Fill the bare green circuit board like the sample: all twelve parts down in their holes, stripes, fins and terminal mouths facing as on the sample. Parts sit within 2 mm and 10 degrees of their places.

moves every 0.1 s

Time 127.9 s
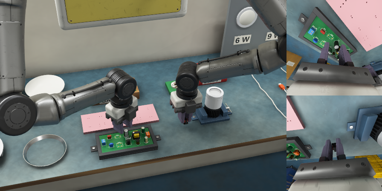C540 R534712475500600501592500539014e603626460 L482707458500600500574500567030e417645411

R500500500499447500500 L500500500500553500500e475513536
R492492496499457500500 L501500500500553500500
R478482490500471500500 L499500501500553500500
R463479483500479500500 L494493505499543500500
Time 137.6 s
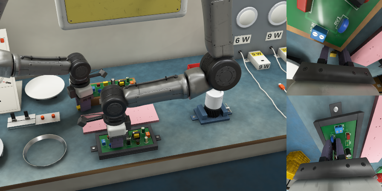C540 R477715448500600500477500597014e555652463 L442721500500600500552500415030e377641464

hold
R500500500500500500510 L500500500500500500470
R500500500500500500505
hold
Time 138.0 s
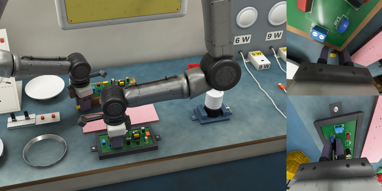C540 R477715448500600500477500597014e555652463 L442721500500600500552500415030e377641464

hold
hold
hold
hold
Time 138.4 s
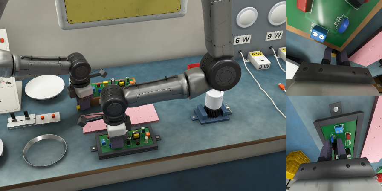C540 R477715448500600500477500597019e555652463 L442721500500600500552500415017e377641464

hold
R500497500 L500496500
R500488500 L500486500
R500483500500499501500e504500504 L500477499499499499500
R499486501502496504500 L502472496497497496500
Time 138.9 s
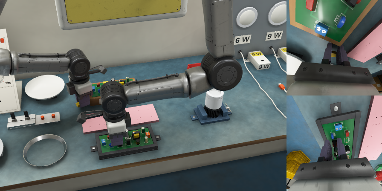C540 R477710448500600500477500597019e556652464 L443715500501600500553499415017e375640464

R498490503506492507500 L505469490494494493500
R497489503508489509500 L511464478491491491500
R496487504509488510500 L512467474490483491500
R496485505511488510500 L508481484488466494500e497499480
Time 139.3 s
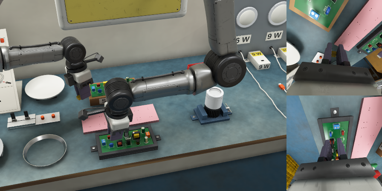C540 R475705449487599510464486592019e560652468 L446701493513599490564484425017e370638458

R496484507512487510500 L504495494485453497500
R494483508512487510500 L503500499483449500500
R494483509512488509500 L502500499481449501500
R493482509513488508500 L501500498480449503500
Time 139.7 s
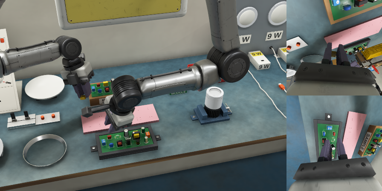C540 R473699452472593521452467581019e563651473 L447699491524595481594472482017e374640449

R492483510513488508500 L501500499479450504500
R492485511514489508500 L502500499477451505500
R492487512514490508500 L505496492477458504500
R490490511514490507500 L513485474481473499500
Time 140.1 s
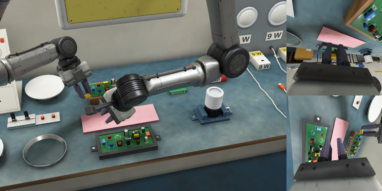C540 R470692456456584533445446564019e563651479 L448699490536589473581485557017e380643440

R490495509514490506500 L521481458484485494500
R492499506512492505500e495501513 L525489451485490492500
R495501504509495504500 L525501457486492492500
L522511469489494493500
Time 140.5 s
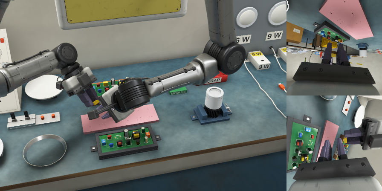C540 R466690460444571542443430543019e562652484 L458694471552576461563497578017e384642427

R499501501501499501500 L515514482492496495500
L507509492496498498500
R500500501
hold
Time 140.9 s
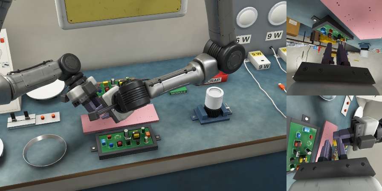C540 R466690460443570542444429542019e562652484 L463698466557571458560500580017e387642425

hold
R497504503500500499500
R494508505500500498500
R494508505
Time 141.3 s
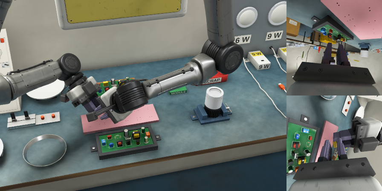C540 R465692461444571542443430542019e560652484 L462698466557571458560500580017e387642425

R496506503
R498504502
R498502501
hold
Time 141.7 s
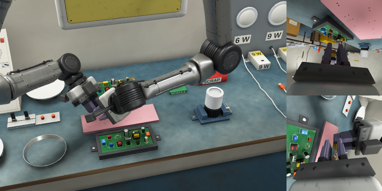C540 R464694462444571542442430542019e559652485 L462698466557571458560500580017e387642425

hold
R500500500500500500481
hold
hold
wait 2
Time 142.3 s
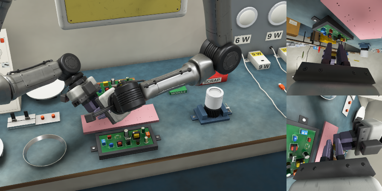C540 R463694462444571542442430542010e559652485 L462698466557571458560500580017e387642425

hold
L500500500500500500510
L500500500500500500508
hold
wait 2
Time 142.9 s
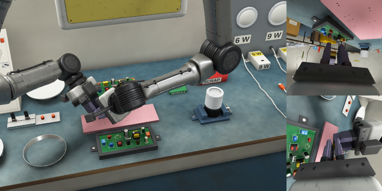C540 R463694462444571542442430542009e559652485 L462698466557571458560500580025e387642425

hold
R501499499 L499499501
R504495497 L494493505
R508490494499500500500 L487486509
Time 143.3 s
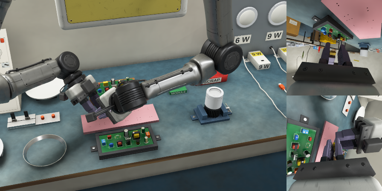C540 R465693461444572542442430542009e560652484 L461696468557571458560500580025e386642425

R508492494496502498500 L479487515503500504500
R506497496492505497500 L473493519506500508515
R506502496489508496500 L465503525508500511500
R508506496487509494500 L458512530510500513500
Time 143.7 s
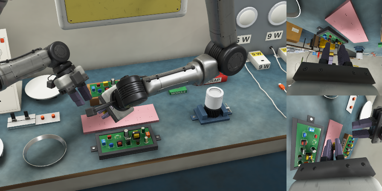C540 R468692459451579537443439556009e562652481 L448695477547581465560500580029e379640428

R508510497486510493500e500500494 L461514528510500513500
R507513497485511493500 L469511522508500510500
R507514498486512492500 L482506512504500506500
R506515497487512491500
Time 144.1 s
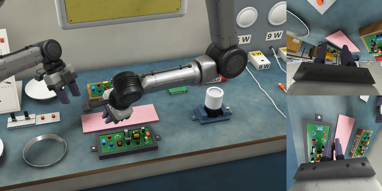C540 R471696458464589527447457573009e562652478 L437699484537589473560500580040e374638432

R506515497487512491500
R505515498487512491500 L501500500
R504514499488513491500
R504514499489513490500
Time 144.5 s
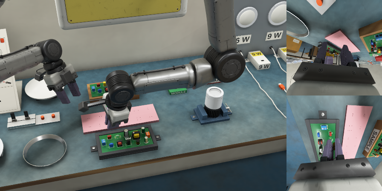C540 R473704457483598513460481590009e560652474 L437699485536589473560500580040e375638432

R504512498490513490500
R503510498491512490500
R503508499492510491500
R502507500494508493500
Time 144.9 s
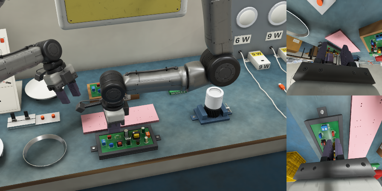C540 R474708457498600502474498597009e556653470 L437699485536589473560500580040e375638432

R501509500497505496500
R500511499
R500509500
R500506500
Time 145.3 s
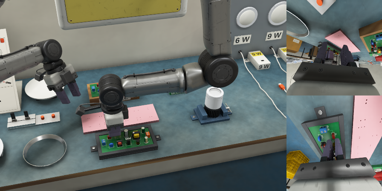C540 R474712457500600500477500597009e554653469 L437699485536589473560500580040e375638432

hold
R500501500
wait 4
L501501500
hold
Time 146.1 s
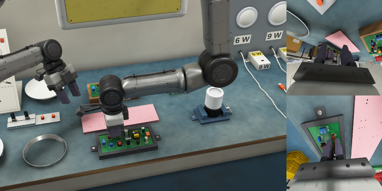C540 R474712457500600500477500597009e554653469 L437699485536589473560500580040e375638432

hold
hold
R500501500
R500502500
R500503501
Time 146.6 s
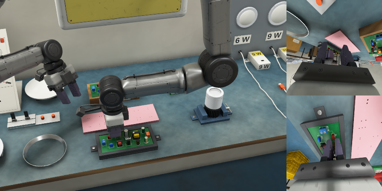C540 R475713457500600500477500597009e554653469 L437699485536589473560500580040e375638432

R499503501
R500503500
R500503500
R500503500
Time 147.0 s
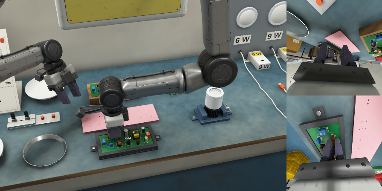C540 R474714457500600500477500597009e554653469 L437699485536589473560500580040e375638432

hold
hold
hold
hold
R500501500500500501500
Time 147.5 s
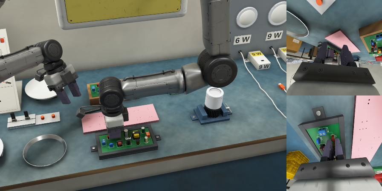C540 R474714457501600500477500597009e554653469 L437699485536589473560500580040e375638432

hold
hold
hold
hold
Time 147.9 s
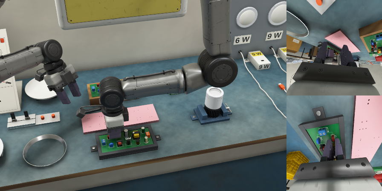C540 R474714457500600500477500597009e554653469 L437699485536589473560500580040e375638432

hold
hold
hold
hold
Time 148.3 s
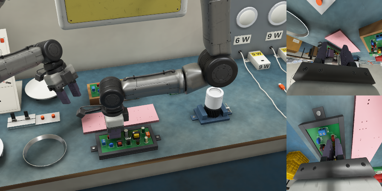C540 R474714457500600500477500597009e554653469 L437699485536589473560500580040e375638432

hold
hold
hold
hold
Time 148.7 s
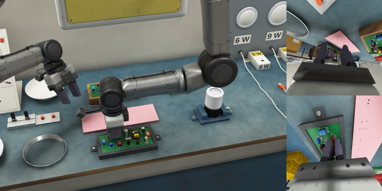C540 R474714457500600500477500597009e554653469 L437699485536589473560500580040e375638432

hold
hold
hold
hold
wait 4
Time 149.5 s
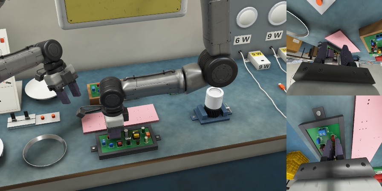C540 R474714457500600500477500597009e554653469 L437699485536589473560500580040e375638432

hold
R500501500500500500510
R500501500500500500506
hold
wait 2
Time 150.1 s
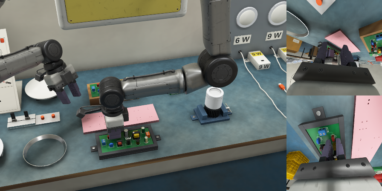C540 R474714457500600500477500597015e554653469 L437699485536589473560500580040e375638432

hold
R500498500
R500490500
R502482500e504500503
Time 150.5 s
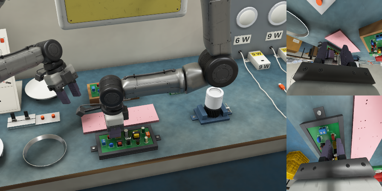C540 R474712457500600500477500597015e554653469 L437699485536589473560500580040e375638432

R508473501
R516468504500500500525 L500500500
R529466506
R538467508
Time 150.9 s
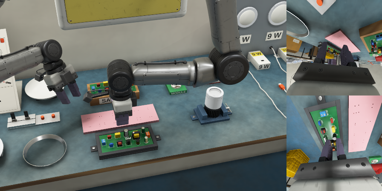C540 R483698459500600500477500597016e562651470 L437699484536589473560500580040e375638432

R539470509
R531476508
R517487504
R505496501
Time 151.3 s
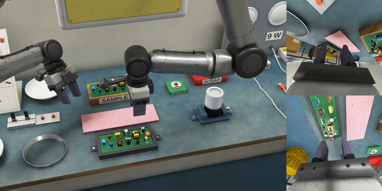C540 R494689461500600500477500597040e575647472 L437699485537589473560500580040e375638432

hold
hold
hold
hold
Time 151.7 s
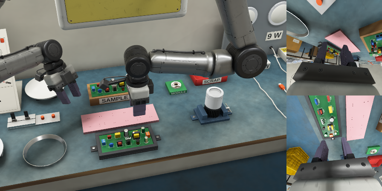C540 R494690461500600500477500597040e575647472 L437699484536589473560500580040e375638432

hold
hold
hold
hold
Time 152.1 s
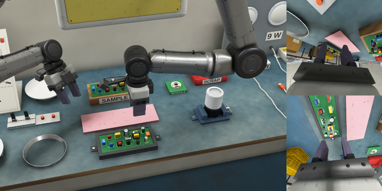C540 R494690461500600500477500597040e575647472 L437699485536589473560500580040e375638432

hold
hold
hold
hold
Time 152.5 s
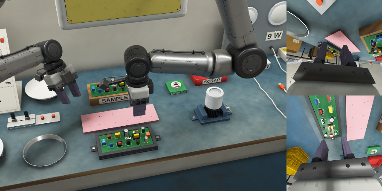C540 R494690461500600500477500597040e575647472 L437699485536589473560500580040e375638432

done
